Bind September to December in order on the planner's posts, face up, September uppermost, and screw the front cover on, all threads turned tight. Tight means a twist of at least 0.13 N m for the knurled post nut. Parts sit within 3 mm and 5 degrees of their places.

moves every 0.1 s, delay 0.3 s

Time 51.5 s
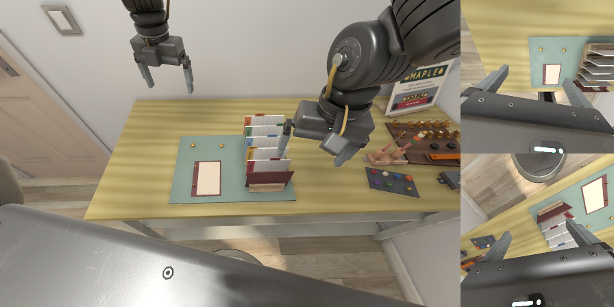C555 R544581303500600500402500521110e589475274 L459577360500600500598500479110e411497321 E512554

hold
B500500504
B499500514
B497500529
L498500499 B495500543
R497499499 B494500555
L497500499 B494500564
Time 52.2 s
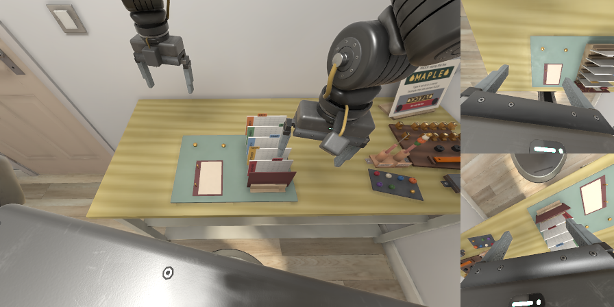C555 R544582303500600500402500521110e589475274 L459577360500600500598500479110e411497321 E512554

B493500570
R500500500 L499500500 B493500572
R500500500 B493500572
B493500570
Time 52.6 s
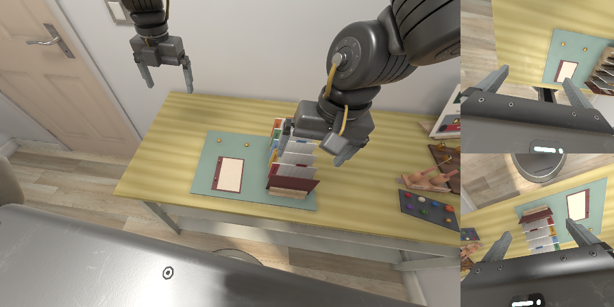C555 R544581303500600500402500521110e589475274 L459577360500600500598500479110e411497321 E512554

B493500564
B494500556
B495500544
L503499500 B496500532
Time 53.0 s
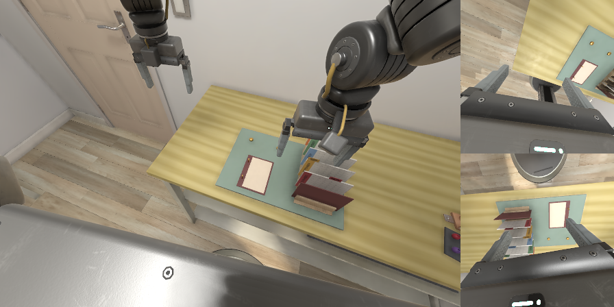C555 R544581303500600500402500521110e589475274 L458577360500600500598500479110e411497321 E512554

R502500500 B498500517
hold
R503500500 L502500501
hold
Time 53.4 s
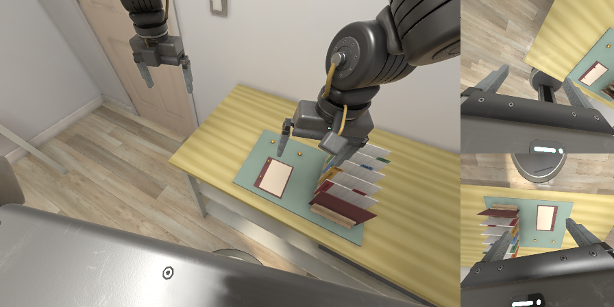C555 R544581303500600500402500521110e589475274 L459577360500600500598500479110e411497321 E512554

hold
R499500499
hold
hold
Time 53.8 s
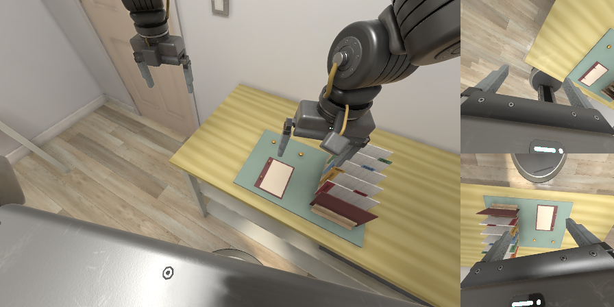C555 R544581303500600500402500521110e589475274 L459577360500600500598500479110e411497321 E512554

hold
R500498500 L500498500
R500492500e500492500 L500492500e500492500
R500484500e500484500 L500484500e500484500
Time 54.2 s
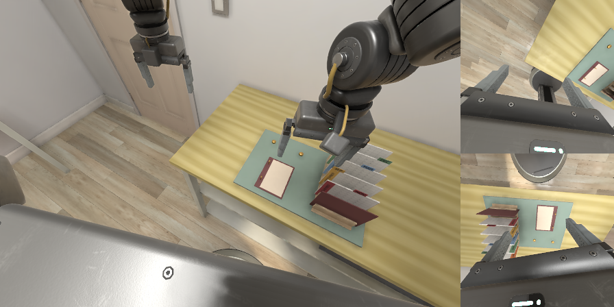C555 R544581303500600500402500521110e589475274 L459577360500600500598500479110e411497321 E512554

R500476500e501477499 L500476499e500477500
R500472499e501475497 L500472499e501475499
R500473499e501475498 L500473500e501475499
R500476500e500476499 L500475500e501476500
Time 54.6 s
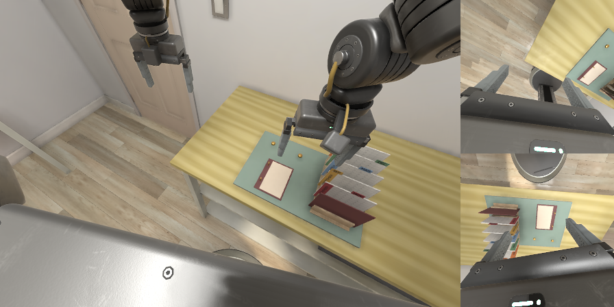C555 R544581303500600500402500521110e589475273 L459577360500600500598500479110e411497321 E512554

R500478500e500477500 L500478500e500477500
R500482501e499479503 L500482500e499480501
R500490500e499486505 L500490500e499487502
hold
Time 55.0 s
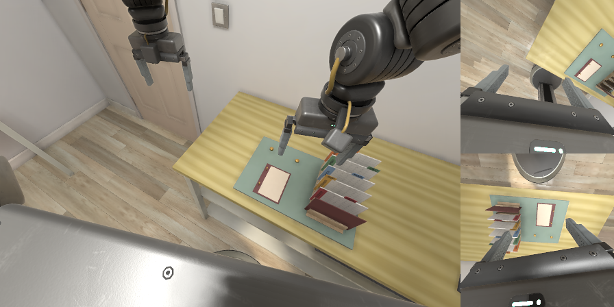C555 R544580303500600500402500521110e590474273 L459575360500600500598500479110e411496321 E512554

hold
hold
hold
hold
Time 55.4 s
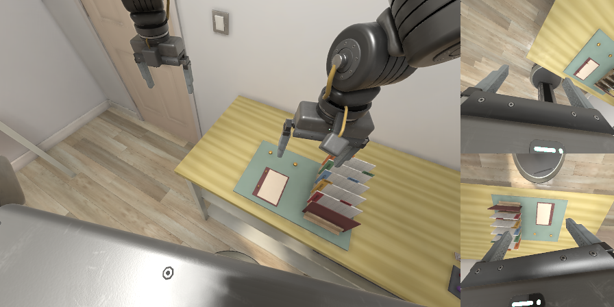C555 R544582303500600500402500521110e589475274 L459578360500600500598500479110e411497321 E512554

E495501
E474502
E442505
E413508
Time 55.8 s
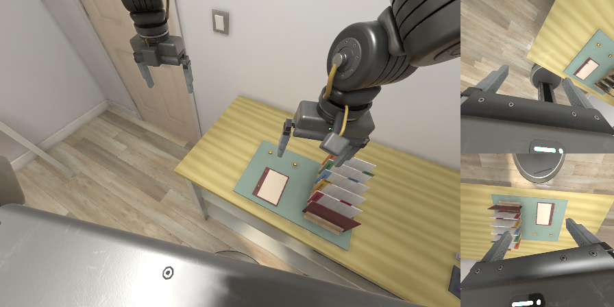C555 R544582303500600500402500520110e589475274 L458577360500600500598500480110e411497321 E512554

E397510
E403509
E428507
hold
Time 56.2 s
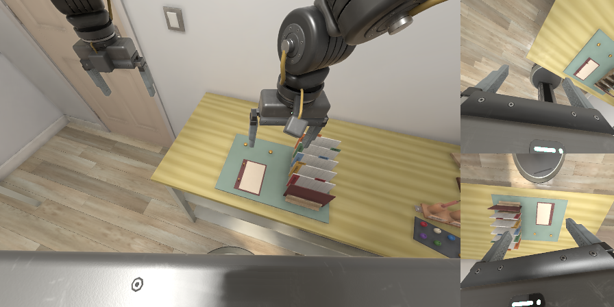C556 R519581313500600500401500490110e571474299 L421577341500600500599500511110e387497289 E494556

hold
hold
hold
hold
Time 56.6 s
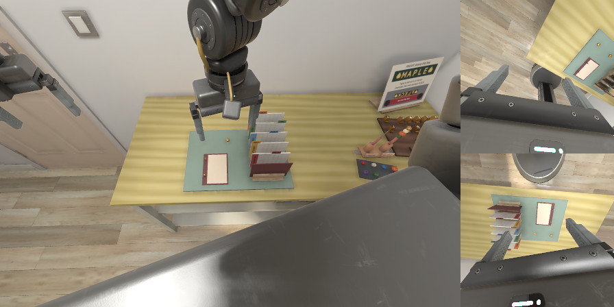C558 R499581315500600500406500466110e552474314 L396576318500600500594500534110e376496260 E480557

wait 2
R508504503498505501481
R516509507497510503460
R523514512495514505460e537521527
R527515515494516506460e546528531
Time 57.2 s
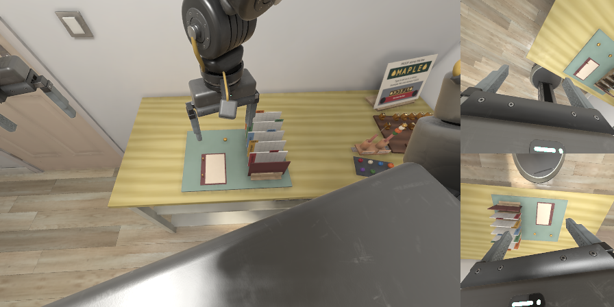C558 R499581315500600499406499467110e553474315 L396576317500600500594500535110e376496259 E480557

R530516516493517506460e552535531
R529516516493517505460e553536525
R528516516493517505471e554540521
R528515517494517505478e554540515
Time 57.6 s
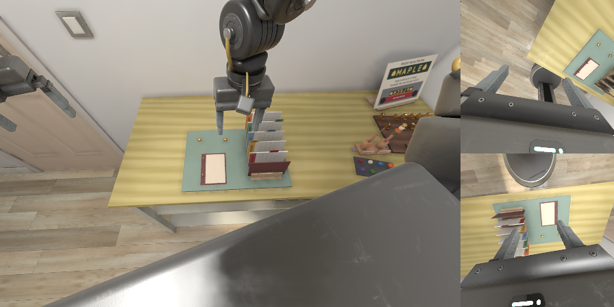C558 R509587320491599492401490488061e570484326 L396576317500600500594500535110e376496259 E480557

R529515518494518505500e555543511
R530515519493518505500e553541504 L501500500
R530515520492517505500e550540499
R529514521493517505500e548539494
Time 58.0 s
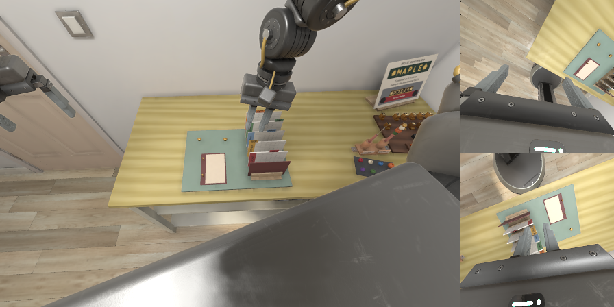C558 R520593328482597486402483513025e592501333 L396576317500600500594500535110e376496259 E480557

R529514521493517505500
R529514522493517505500
R529514522492517505500
R530514523492517506500
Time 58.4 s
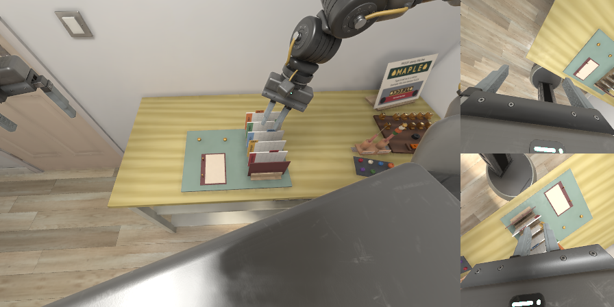C558 R532599336471594482410479538025e611516331 L396576317500600500594500535110e376496259 E480557

R530514523493517506500e529531484
R529514522493517505500
R527513521492517505500
R524513520492516505500
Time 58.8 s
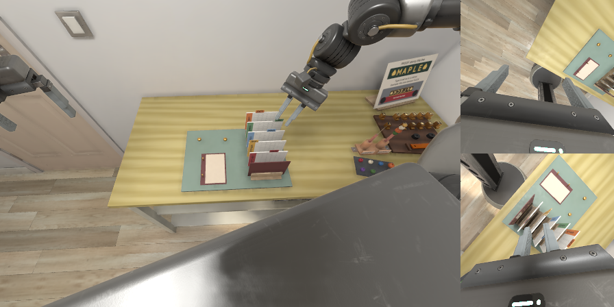C558 R544604345459589480423478560025e624528325 L396576317500600500594500535110e376496259 E480557

R520512519493516505500
R516512517493517505500
R513512516492517506500
R511512515492517506500
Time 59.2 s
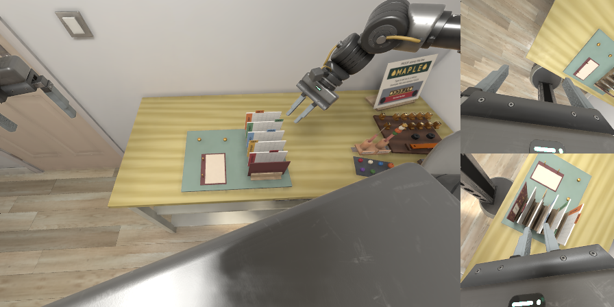C558 R554610353448583481440481578025e631536320 L396576317500600500594500535110e376496259 E480557

R508511513492517506500
R504510512492517506500
R502510511492516506500
R501510511492516506500
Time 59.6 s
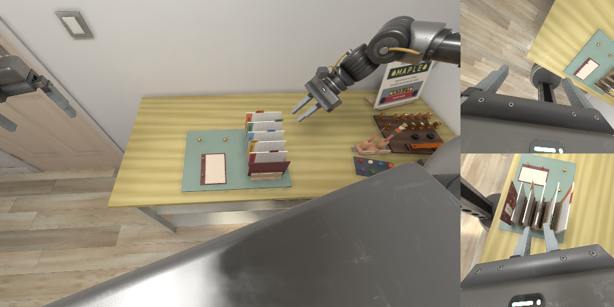C558 R558614359438577485462486591025e635542317 L396576317500600500594500535110e376496259 E480557

R500512511492516506500
R497514510492516506500
R493514507495511504500
R490512503498506502500
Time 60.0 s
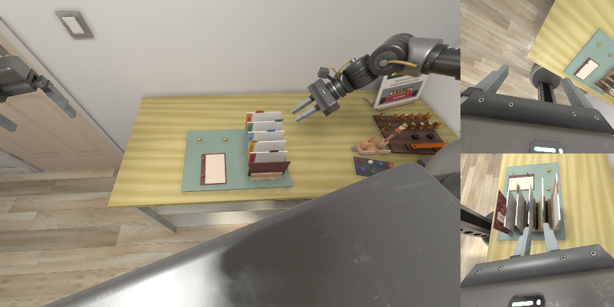C558 R559619364429570492484495599025e637546315 L396576317500600500594500535110e376496259 E480557

R492507501
hold
R499500500500500500500
hold
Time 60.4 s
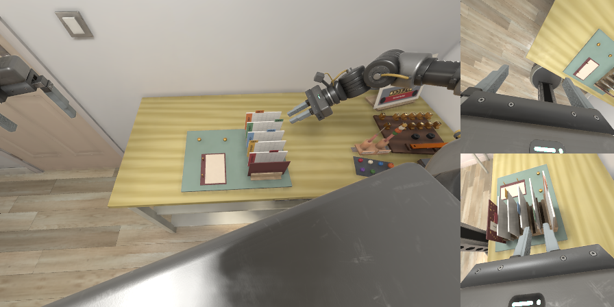C558 R556624365426567496494500600025e636548316 L396576317500600500594500535110e376496259 E480557

hold
R494505499
R488510499
R483515499
